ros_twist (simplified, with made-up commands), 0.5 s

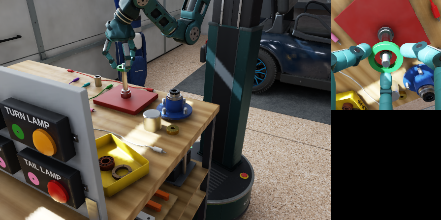R 491 -76 987, -1 0 -100, -64 77 0, 46, tips 0 -31 153, 27 16 152, -27 16 152. Base. Camera 1040 665 1308, -63 -61 -49, -70 72 0

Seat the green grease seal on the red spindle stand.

twist: {linear: {x: 0.000, y: 0.000, z: -0.113}, angular: {x: 0.00, y: 0.00, z: 0.00}}
gripper: {position: 0.031}
thumb: {thumb_x: 0.000, thumb_y: 0.000, thumb_z: 0.000}
index: {index_x: 0.000, index_y: 0.000, index_z: 0.000}
middle: {middle_x: 0.000, middle_y: 0.000, middle_z: 0.000}
cmd_vel: {linear: {x: 0.000, y: 0.000}, angular: {z: 0.000}}
